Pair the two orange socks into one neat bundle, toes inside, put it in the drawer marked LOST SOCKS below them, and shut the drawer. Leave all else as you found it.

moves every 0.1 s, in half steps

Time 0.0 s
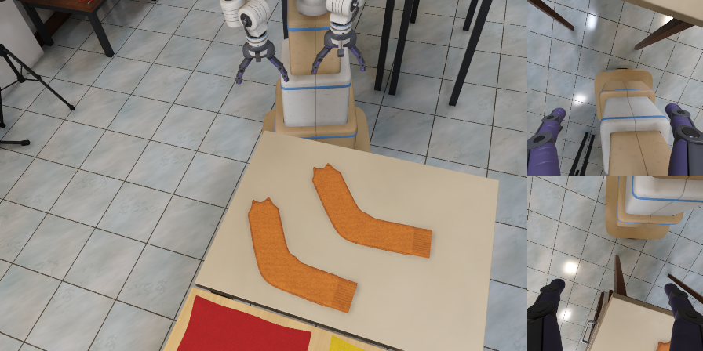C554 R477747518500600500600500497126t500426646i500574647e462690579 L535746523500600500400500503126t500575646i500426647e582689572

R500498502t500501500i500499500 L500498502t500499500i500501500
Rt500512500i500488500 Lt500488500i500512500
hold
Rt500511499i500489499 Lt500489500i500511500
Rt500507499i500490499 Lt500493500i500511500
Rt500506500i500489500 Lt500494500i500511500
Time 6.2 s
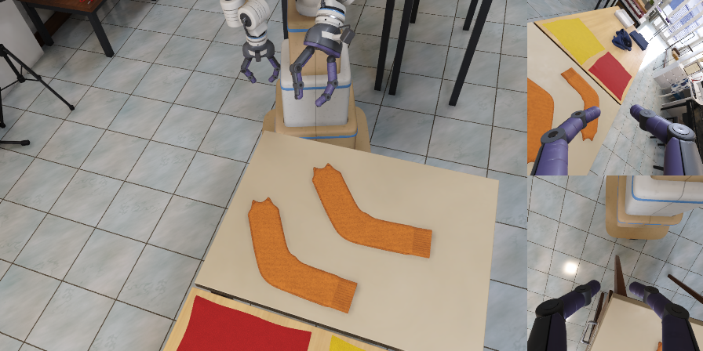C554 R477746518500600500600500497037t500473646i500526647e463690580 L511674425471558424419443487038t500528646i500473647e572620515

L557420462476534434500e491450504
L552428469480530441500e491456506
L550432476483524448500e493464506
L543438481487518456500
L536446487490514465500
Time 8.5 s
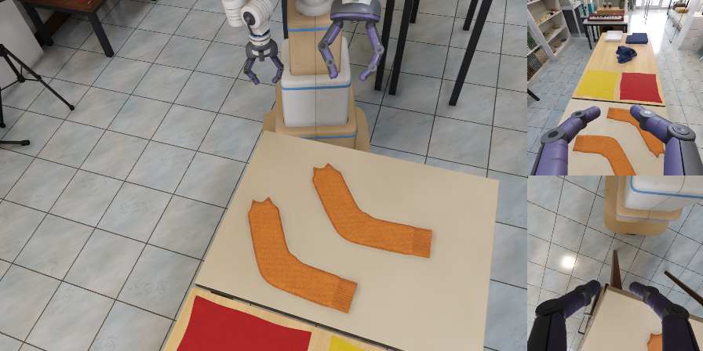C554 R480745514501600495600499502037t500473646i500526647e461689579 L527651416484558420402500520038t500528646i500473647e571603516

R555468446480476495500
R568462440476470494500
R582456437471464492500
R592450439469458491500e486482433
R597450450469452491500e487476427
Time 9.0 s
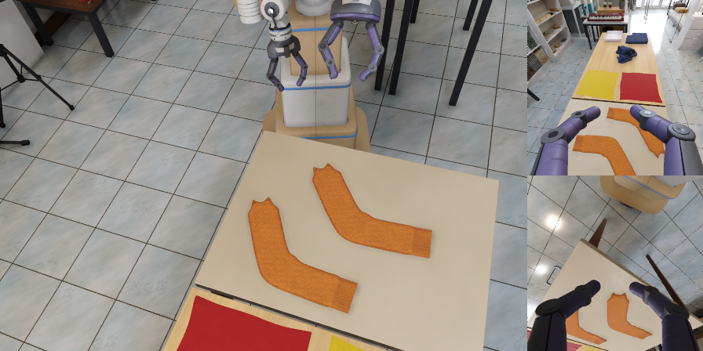C554 R501734497512596474594497533037t500473646i500526647e459687566 L527651415484558420402500520038t500528646i500473647e571603516

R598452462472446494500e484470424
R589462478475444498500e481464422
R577474494480440503500e478456419
R551492508488440509500e478448419
R518510514494442516500e476438419
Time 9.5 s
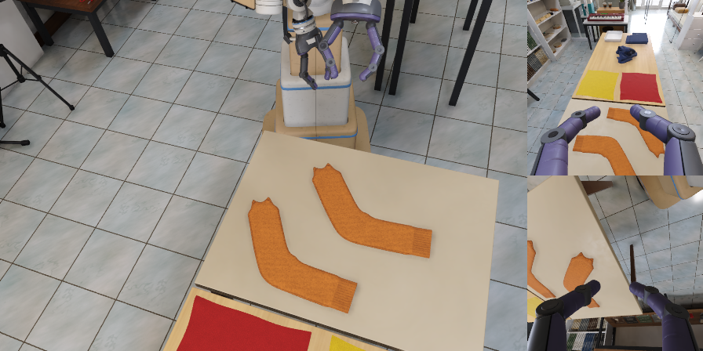C554 R520729494525591467565510575037t500473646i500526647e455677547 L527651415484558420402500520038t500528646i500473647e571603516

R479526517502446524500e472430420
R435536514508454533500e473424424
R398534502514468540500e476414426
R375520487520490538500e485404430
R375492468520516532500e496392433
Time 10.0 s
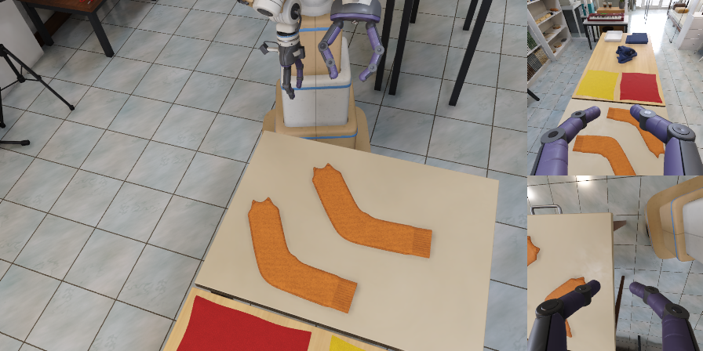C554 R498736494504598481540516590037t500473646i500526647e448658528 L527651415484558420402500520038t500528646i500473647e571603516

R389460451516544525500e513382441
R415430436508568517500e529376452
R437404427498584509500e539376464
R453390425491590504500e542380479
R459378425486590501500e549386488
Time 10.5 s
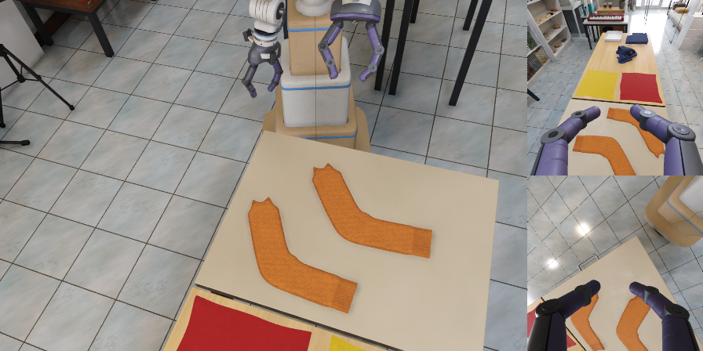C554 R478716475484598487586520547037t500473646i500526647e452627517 L527651415484558420402500520038t500528646i500473647e572603516

R462368427481588498500e545390499
R461364433479584497500e543404508
R463358439476582495500e539412515
R468362452474576494500e535424518
R474362461473570492500e532432521
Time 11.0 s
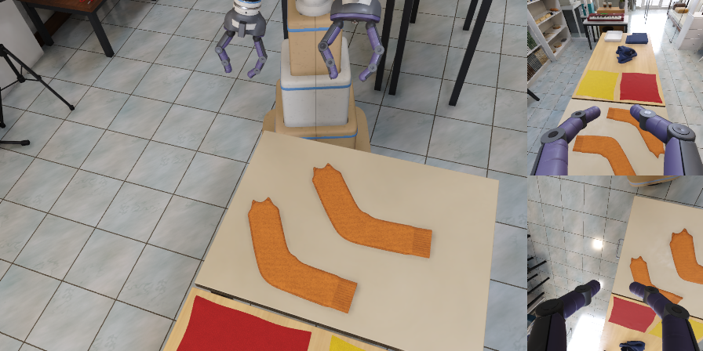C554 R469680458477595480595518474037t500473646i500526647e461600519 L527651415484558420402500520038t500528646i500473647e572603516

R478372470475560492500e530446522
R483386479477552491500e528454522
R485402487482544492500e524464521
R488418495484536494500e521472518
R491438498488526495500
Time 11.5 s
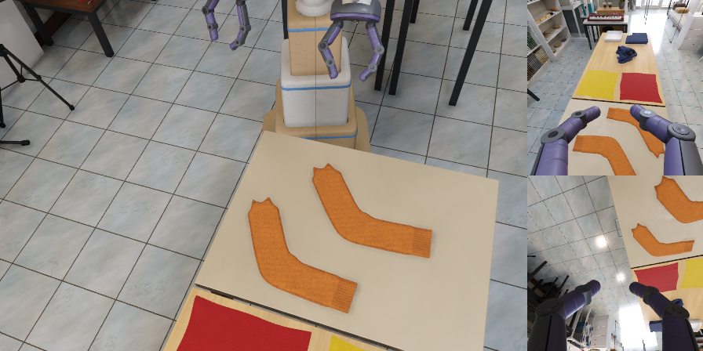C554 R465654452475593474577503436037t500473646i500526647e465586525 L527651415484558420402500520038t500528646i500473647e572603516

R494460501491516496500
R497482505
R498494507
hold
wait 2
R499500506500502500500
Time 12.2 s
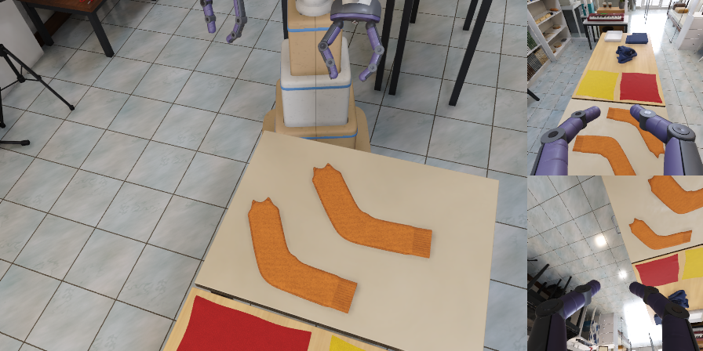C554 R465651452475593472574500433037t500473646i500526647e466584526 L527651415484558420402500520038t500528646i500473647e572603516

B501502499
R499498506500500500500 B505506496
B511513491
B517521485
B523527481
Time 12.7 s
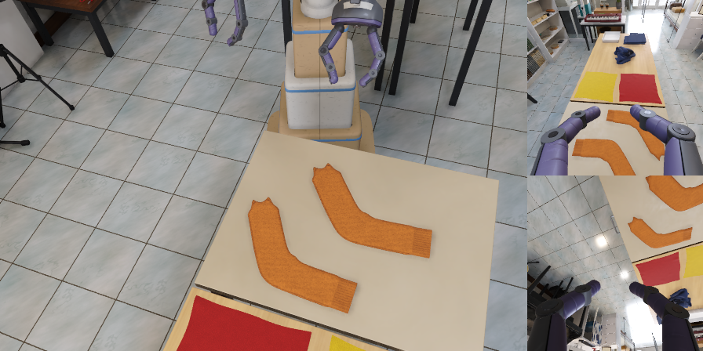C554 R466651449474593473571500430037t500473646i500526647e470585523 L527651410481558420403500523038t500528646i500473647e574603511

B528533477
B532538473
B535542470
B538544469
B539546468
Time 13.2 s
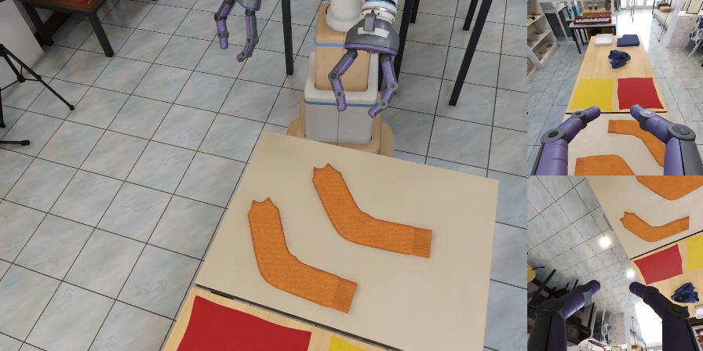C554 R472651436471593476564500423037t500473646i500526647e482585510 L529651391473558423405500533038t500528646i500473647e585603488

B540547467
B539546467
B539545468
B535541471
B532537474
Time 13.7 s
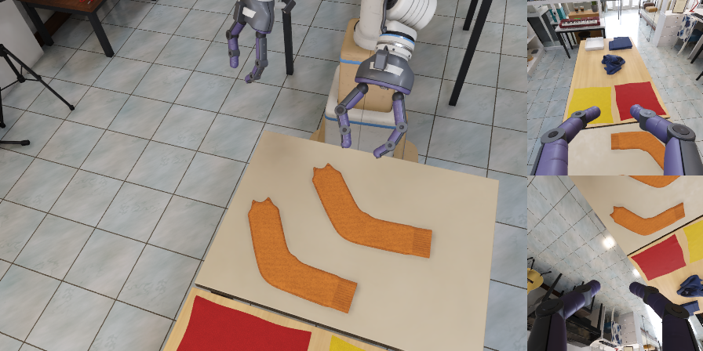C554 R477651421469593480555500416037t500473646i500526647e495584494 L528652370465558426410500543038t500528646i500473647e595603460

B528534476
B522527481
B517520485
B512514490
hold
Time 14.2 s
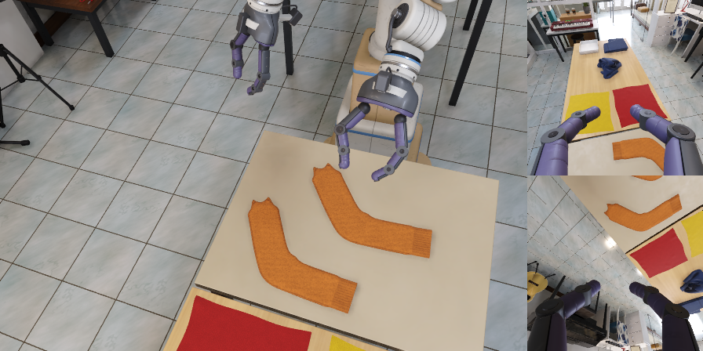C554 R478650414468593482550500413037t500473646i500526647e501584485 L526651360460558428412500548038t500528646i500473647e599602444

hold
hold
R499500510
hold
hold
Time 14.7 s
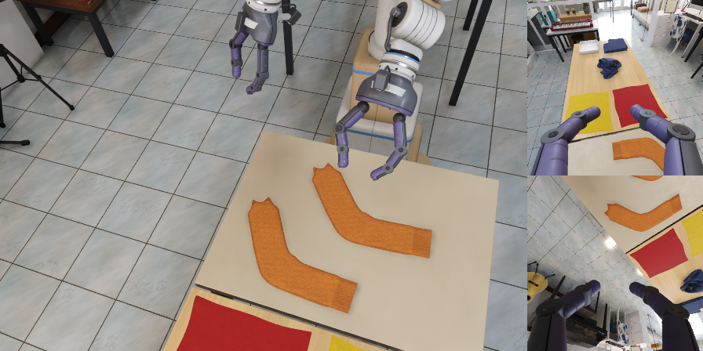C554 R478651415468593481550500413037t500473646i500526647e501584485 L526651361461558428412500548038t500528646i500473647e599603444

hold
hold
hold
hold
hold
E505495
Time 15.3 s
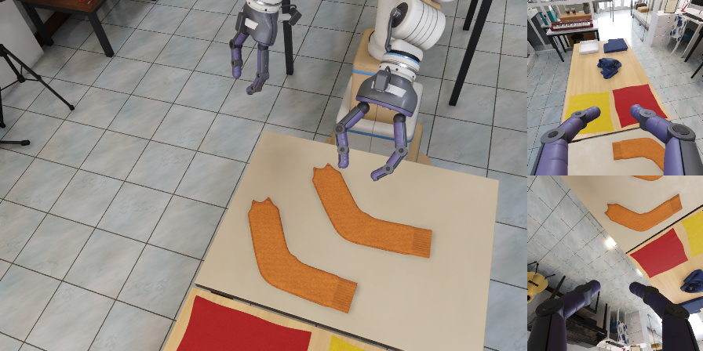C554 R478651415468593481550500413037t500473646i500526647e501584485 L526651361461558428412500548038t500528646i500473647e599603444

E524479
E549458
E564445
E557450
hold
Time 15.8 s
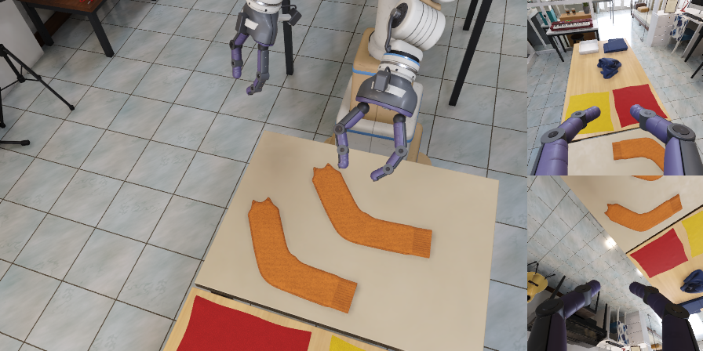C554 R478651415468593481550500413037t500473646i500526647e501584485 L526651361461558428412500548038t500528646i500473647e599603444

R502498506
hold
hold
hold
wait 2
R502500508 L504500505
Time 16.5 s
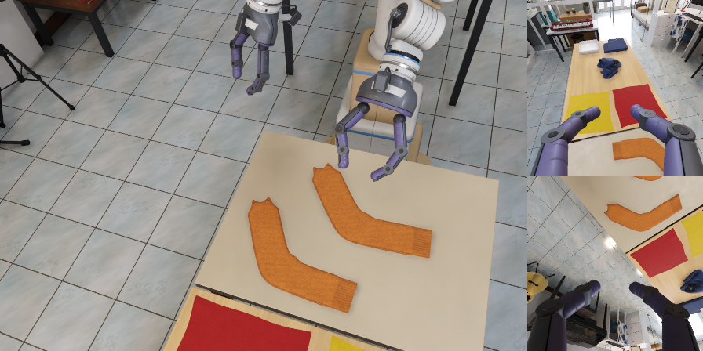C554 R478651414468593481550500413037t500473646i500526647e501585485 L526651361461558428412500548038t500528646i500473647e599603444

R502508508e504524493 L504506505e492518502
R500518506e506540490 L504518505e493528504
R500530506e506554490 L505530505e493538504
R502540506e506560490 L504538505e493546504
R502550508e502564491 L504546505e494554502
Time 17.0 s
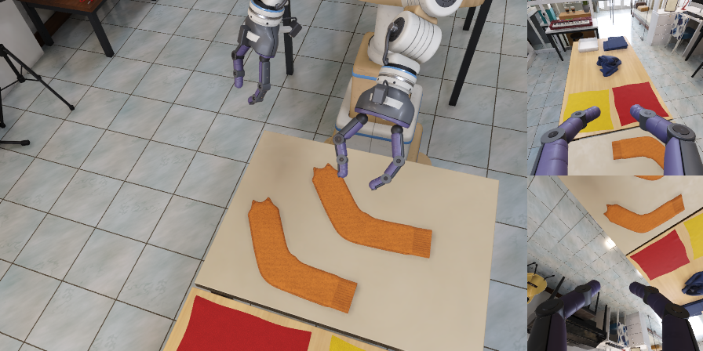C554 R478657414468593481550500413037t500473646i500526647e501593483 L526658361461558428412500548038t500528646i500473647e599609444

R502554508e500562492 L504550505e494556500
R500546508e502558493 L505546505e494552502
R500546508e504560493 L505546505e494552502
R502542508e507558494 L505538505e494552502
R502544508e507558494 L504542505e494554502
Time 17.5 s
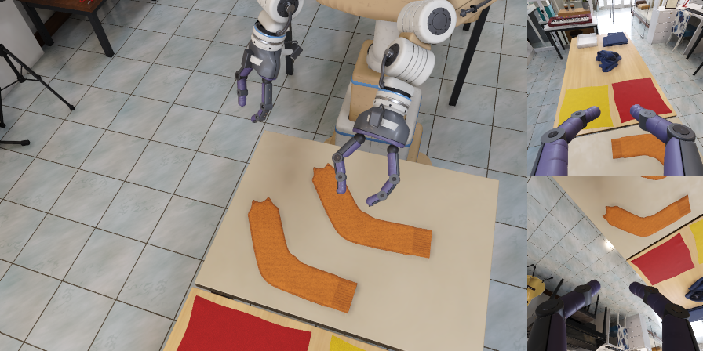C554 R478671414468593481550500413037t500473646i500526647e501606483 L526672361461558428412500548038t500528646i500473647e599620443

R502540508e507556494 L503540503e492552502
R502540508e505554495 L504538505e492548502
R502540508e505554495 L504538505e494548502
R500544508e505556495 L505542505e494552502
R500544508e505556495 L503544503e494554502
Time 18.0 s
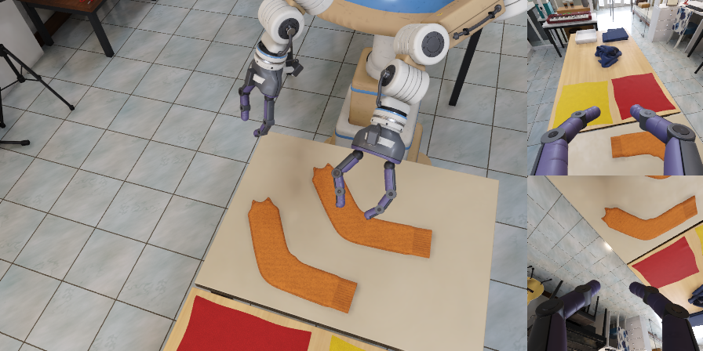C554 R478681414468593481550500413037t500473646i500526647e501619482 L526682361461558428412500548038t500528646i500473647e599632443

R502542508e505554495 L503540503e494550502
R502544508e503554495 L504540505e494550502
R500546508e503556495 L504542505e496552501
R500544508e505556495 L504542505e496552499
R502542508e505554495 L503540503e494550500
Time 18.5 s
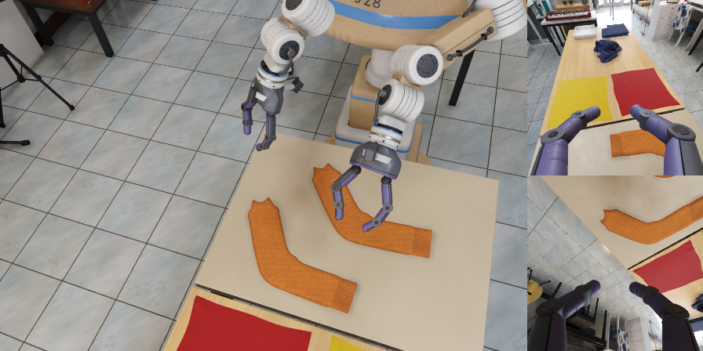C554 R478694414468593481550500413037t500473646i500526647e501631481 L526695361461558428412500548038t500528646i500473647e599643443

R502542508e503552495 L503540503e494550500
R500540508e501548496 L504538505e496548499
R500538508e503546497 L504536505e496546499
R502530508e508544498 L504530505e494542502
R502520508e510536497 L504520505e494534502
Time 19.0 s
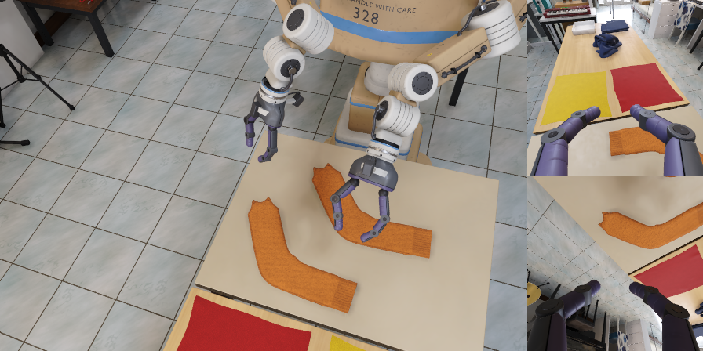C554 R478703414468593482550500413037t500473646i500526647e501642481 L526704361461558428412500548038t500528646i500473647e599653443

R502508508e506518498 L503506503
Re503510497
hold
L504500505
hold
hold
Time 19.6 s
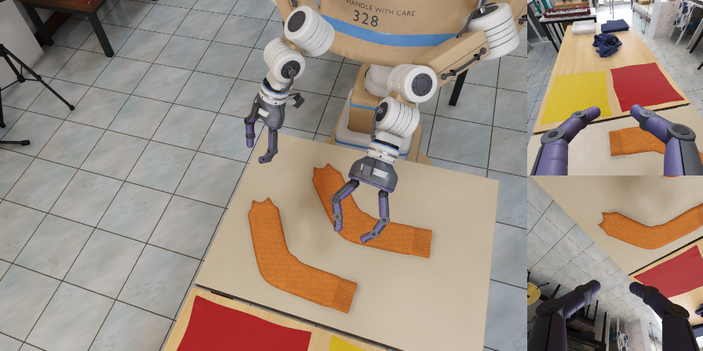C554 R478704414468593481550500413037t500473646i500526647e501643481 L526705361461558428412500548038t500528646i500473647e599655443

R500504508 L503502503
R500512508e501518496 L503510503e494518502
R502522506e503530495 L504522505e496530499
R502534506e501540496 L504532505e496540499
R502542506e495542497 L503540503e496546499
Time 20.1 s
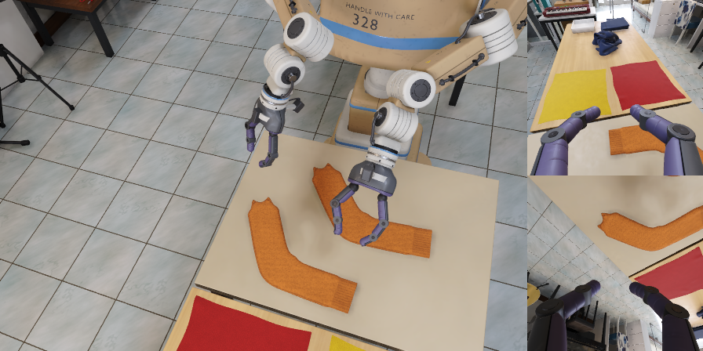C554 R478709414468593481550500413037t500473646i500526647e500647481 L526710361461558428412500548038t500528646i500473647e600659442

R500552508e491546496 L503550503e495554497
R500550508e493548496 L503550503e495554497
R502546508e496550495 L503546503e497552497
R502544508e499548496 L503542503e497550497
R502546506e497548497 L503542503e497550497
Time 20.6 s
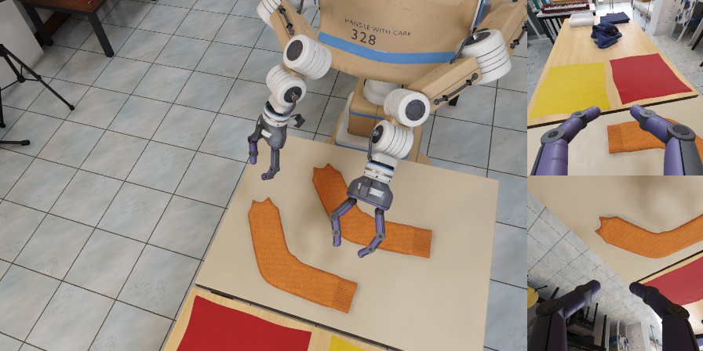C554 R478722414468593482550500413037t500473646i500526647e497658481 L526723361461558428412500548038t500528646i500473647e600670441

R500546506e498550494 L503544503e497552497
R500544506e498548494 L503544503e497552497
R502544506e498548494 L503544503e496552495
R502544506e498548494 L503542503e496550495
R502544506e498548494 L503544503e496550495
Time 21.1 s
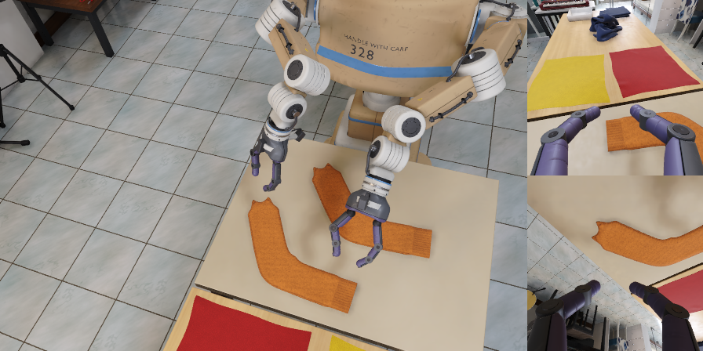C554 R478734414468593481550500413037t500473646i500526647e495669481 L526735361461558428412500548038t500528646i500473647e601682440

R502544506e498548494 L503544503e496550495
R502546506e496548495 L503544503e496550495
R500548506e496550493 L503546503e496552495
R499546504e496550493 L503544503e498552492
R501542504e498546494 L502540501e498550492
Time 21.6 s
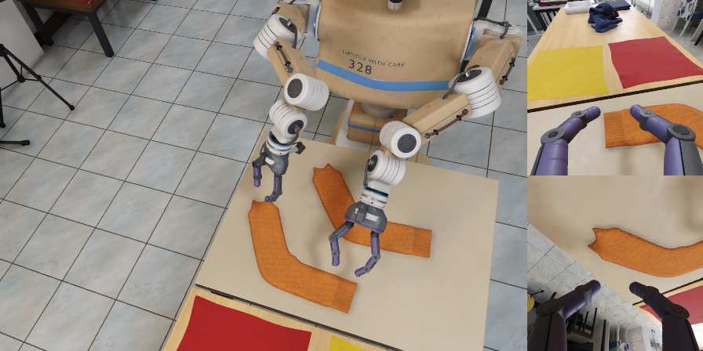C554 R478747415468593482550500413037t500473646i500526647e493680480 L526748361461558428412500548038t500528646i500473647e601693438

R502540506e498544494 L503538503e498548494
R502542506e496546495 L501542504e498550492
R501538504e498544494 L501538504e498546494
R502532506e501542496 L501530504e498540494
R502520506e503534495 L503518503e499532496
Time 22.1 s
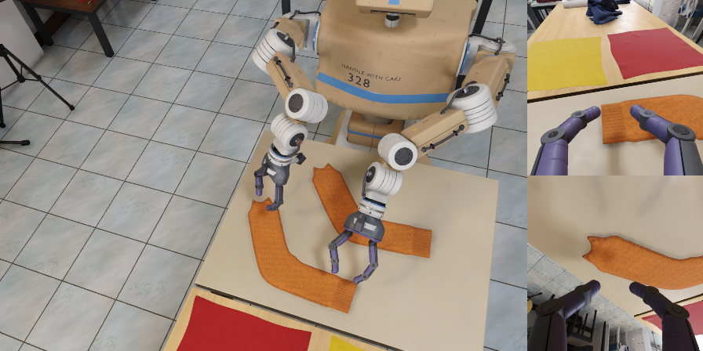C554 R478757415468593481550500413037t500473646i500526647e491690480 L526758361461558428412500548038t500528646i500473647e602703436

hold
hold
hold
hold
hold
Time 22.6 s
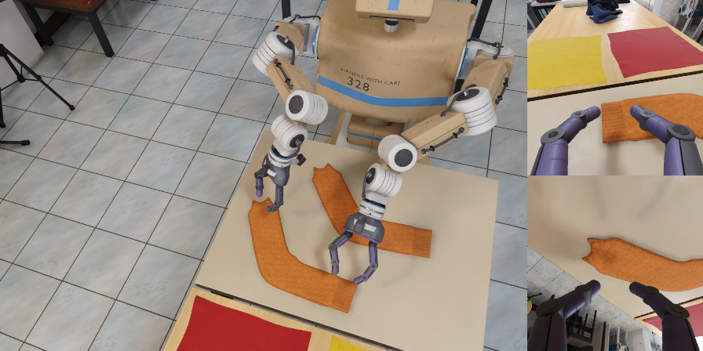C554 R478758415468593481550500413037t500473646i500526647e491691480 L526759361461558428412500548038t500528646i500473647e602705436

R499506504 L501504502
R496532507e485512498 L494530493
R491560511e473516499 L486558487
R487568512e474518497 L484568486
R491562511e478522496 L489560489
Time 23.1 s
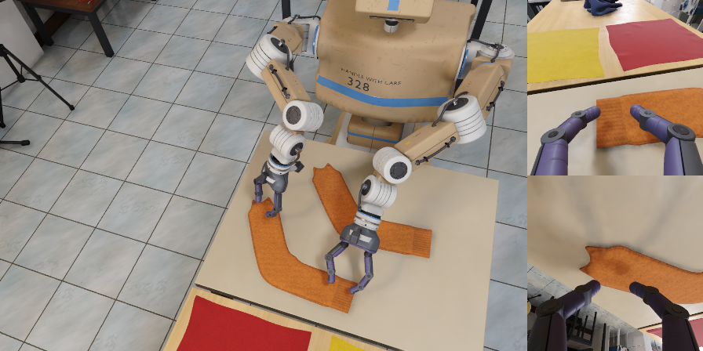C554 R476767416467593482550500413037t500473646i500526647e486693480 L524767359461558429412500548038t500528646i500473647e598713436

R496544507 L497542497
R501532504 L501532502e498540499
R501514502 L505516503
R502512501500500500500i500501500
hold
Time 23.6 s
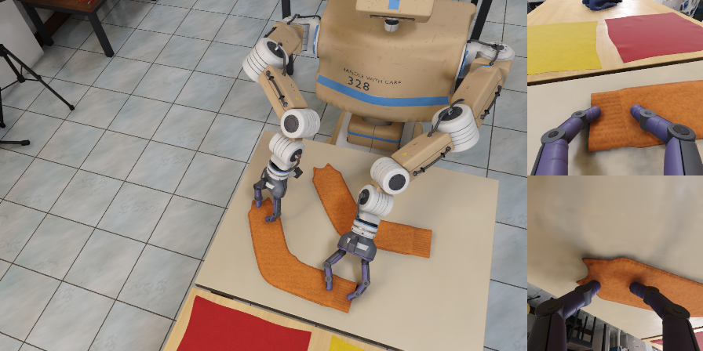C554 R475774417467592481550500413037t500473646i500527646e484696480 L523775358460557428412500548038t500528646i500474646e597720436

R501510502 Lt500499500i500499500
Li500501500
R502510501t500504501i500496501 L501508504t500495500i500504500
R501510498 L497508505
R503510495t500504500 L495508505t500495500
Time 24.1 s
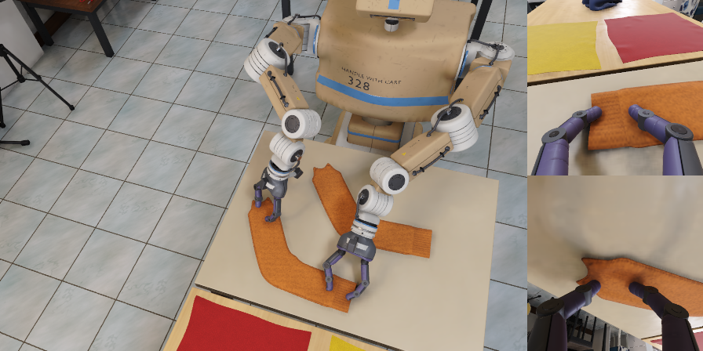C554 R475774416467592481550500413036t500473647i500525647e485696479 L522775358460557428412500548033t500525646i500475646e596720436

R502512493t500506500i500495500 L495508505t500495500i500505500
R502512493i500495500 L495508505t500495500
R502512493i500496500 L495508505t500495500i500499500
R502512493t500506499i500496500 L496508507t500495500
R502512491i500496500 L494508508t500495500
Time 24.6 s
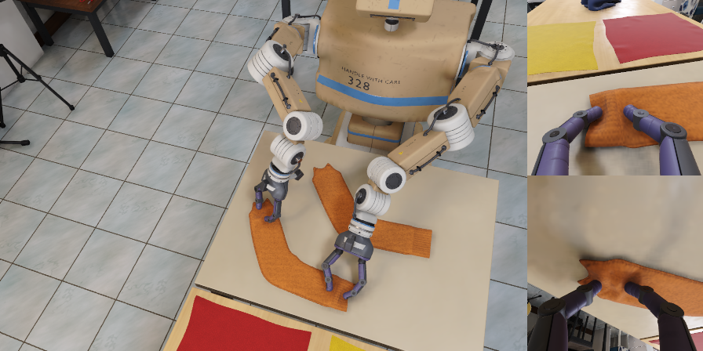C554 R476774415466592482549501413028t500475646i500519646e487697478 L521775358460557428412500548027t500518646i500475646e594721437

R502512491i500496500 L494508508t500495500
R502510491t500505500i500497501 L495508505t500496500
R504510491i500497501 L495508505t500496500i500500501
Ri500497501 L496508507t500496500
R504510493t500500501i500497501 L496508507t500496500
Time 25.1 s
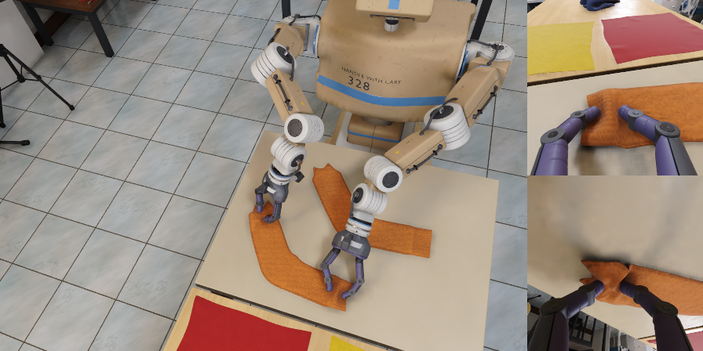C554 R476774413466592482549501413020t500477646i500513646e489698477 L520775359461557428412500548024t500512646i500472647e593722439

R504510491t500501500i500496501 L496508507t500496501i500501500
Rt500501500i500496501 L495508505t500496500
R501512496i500496501 Lt500496500
Rt500501499i500496500 Lt500495500
Ri500495500
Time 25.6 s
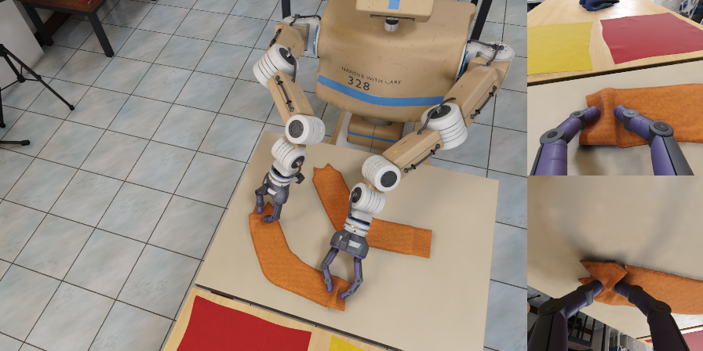C554 R476774412466592482549501413015t500475646i500506646e490699477 L519775359461557428412500548018t500506646i500472647e591722440

Rt500501500 Lt500495500i500501500
Rt500499500i500496500 Lt500499499i500503499
Ri500497501 Lt500488493i500522493
Ri500501500 Lt500478486i500538484
Rt500513497i500485492 Lt500473481i500544477
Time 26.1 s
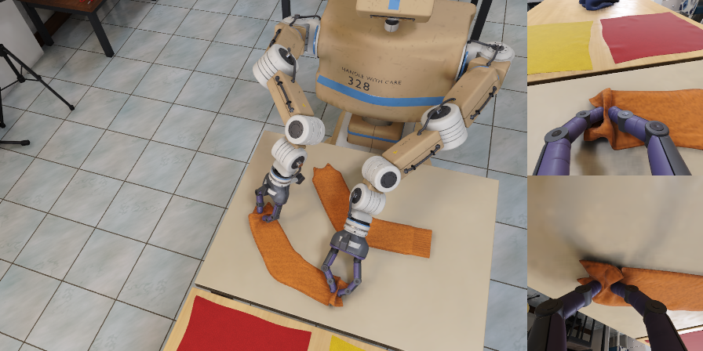C554 R476775412467592481550500413011t500474645i500502646e490699477 L519776359461557428412500548001t500499643i500481644e591722440

Rt500525491i500471479
Rt500531486i500464470 Lt500477484
Rt500527488i500469474
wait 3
R502498499 L504496505
R502486501 L504482505
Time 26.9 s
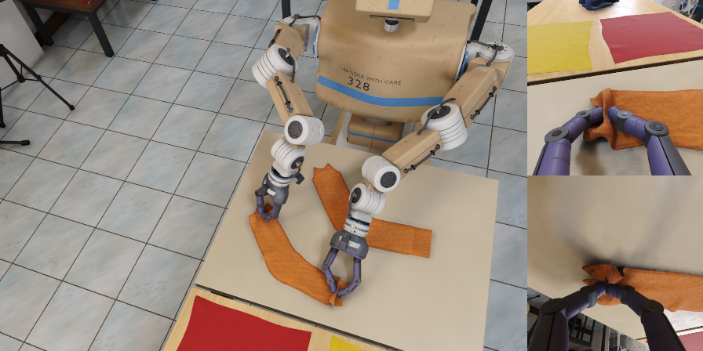C554 R476775412467593482550501413000t500481644i500495642e490699477 L519776359461557428412500548000t500498643i500481644e592722440

R505464503496500493500i500469475 L506460507504500501500
R508442508492500488500t500524489i500471478 L513440511509498502500
R519428518491498482500t500518492i500477484 L528424519513496501500
R532422526492496477500t500513496i500484491 L543420530516496500500
R546418533495496474500t500512496i500485492e481442543 L559418536520496497500
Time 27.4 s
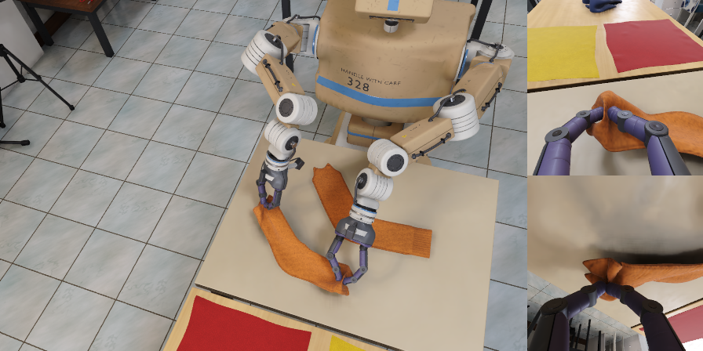C554 R480761414478595476550490414000t500481644i500495642e483690484 L523761362462563432412496546000t500498643i500481644e597709438

R555422535498496476500i500485491 L567422540520496497500
R538450527500498485500t500517493i500481487 L547450529
Rt500521491i500477483
R502498501t500520492i500478485
Rt500513495i500486491 L501500502502500499500
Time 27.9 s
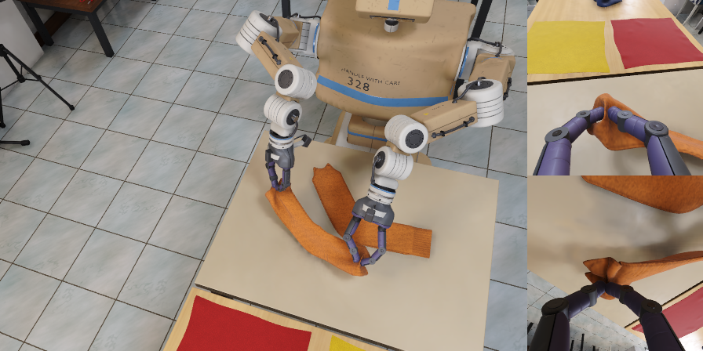C554 R488751418490596475550483415000t500481645i500494643e481682490 L532751367464569437411494545000t500498643i500481644e606699437

R501498504i500486492
hold
hold
hold
L502500501
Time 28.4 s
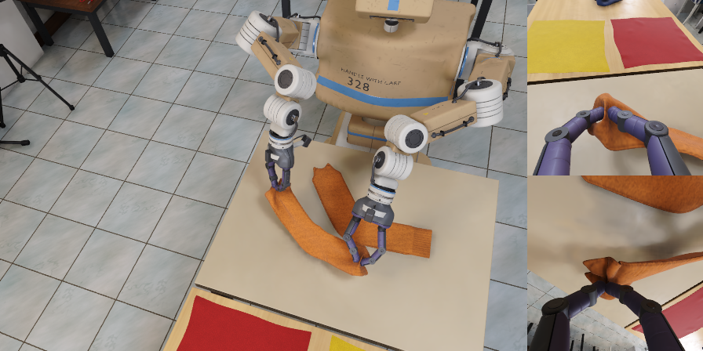C554 R487751419490596475550483415000t500481645i500494643e481682490 L532751368464569438411493544000t500498643i500481644e606699437

R503500503 L502500499
hold
hold
hold
R539500506510498491500e536500486 L539498521509498494500
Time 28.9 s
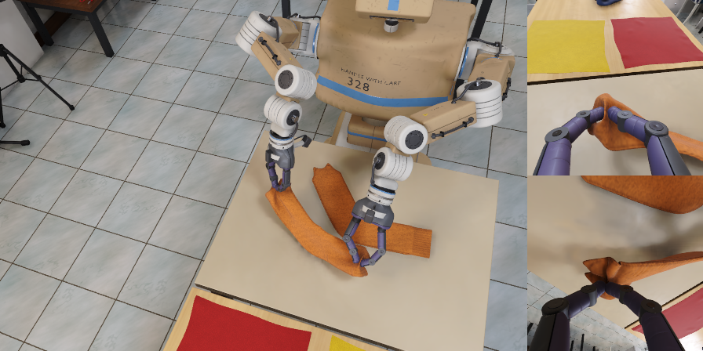C554 R488751419490596475550483415000t500481645i500494643e481682490 L532751367464569438411493544000t500498643i500481644e605699437

R577500510521496484500e571504472 L574498536518496489500
R601498512524494483500 L596496542521494486500
R597504513524494483500 L595500543521494486500
R568520515522496484500e567528471 L575512538521494486500
R542536516519496486500 L555528528519494486500
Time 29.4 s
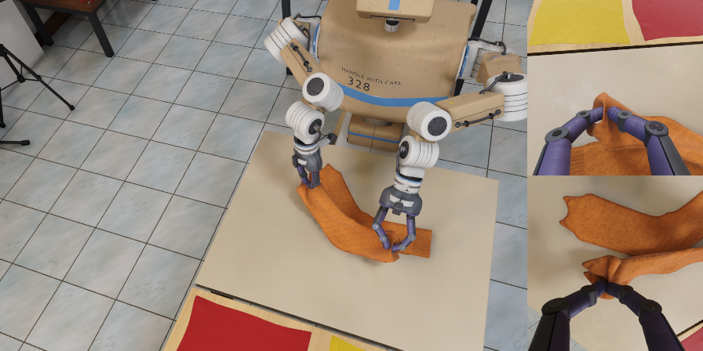C554 R508752421503600492552492415000t500480645i500494643e500685483 L550752376473580447409496540000t500498643i500481644e619693434

R527544522516496489500t500515494i500484490 L538540527516496489500
R526544526512498491500t500513495i500486492 L528544528512496492500e507508494
R525540532509500494500 L527540530511496493500e508502498
R528536536509498494500 L530534533509498494500
R531530537507498494500 L533530539509498494500
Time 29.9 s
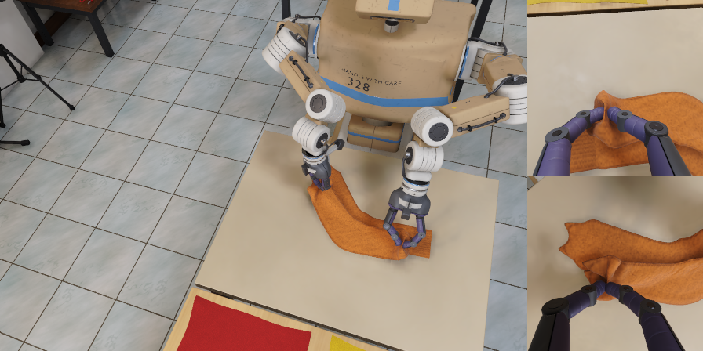C554 R516763427511599504553498415000t500480645i500494643e497690480 L560763383481588456407499537000t500498643i500481644e623694433

R533526539507498494500 L535528538507498496500e524500496
R534526541t500514495 L536526540505498496500e527494499
R531526539503500497500 L535526538e526498497
R519524524i500486491 L521524525503500497500
R506522509i500485491 L509522510
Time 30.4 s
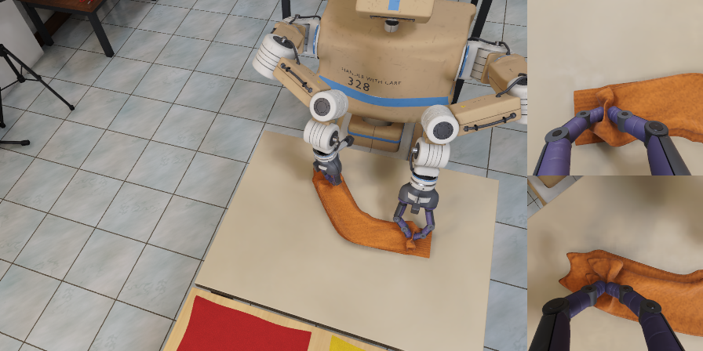C554 R524771436514599509554500416000t500480646i500494643e490693480 L569770392485590460406500535000t500498643i500481644e630693432

R499512502 L501514502
R499502502
hold
hold
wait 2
L499496502
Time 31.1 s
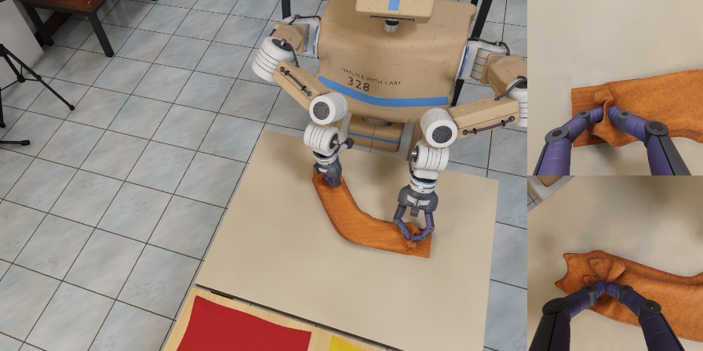C554 R524773436515598509554500416000t500480646i500494643e490694479 L569773392485591461407500536000t500498643i500481644e629695432

R497498505 L497496503
hold
hold
hold
R499498504500516500500i500486492 L501498502498492501500i500537479
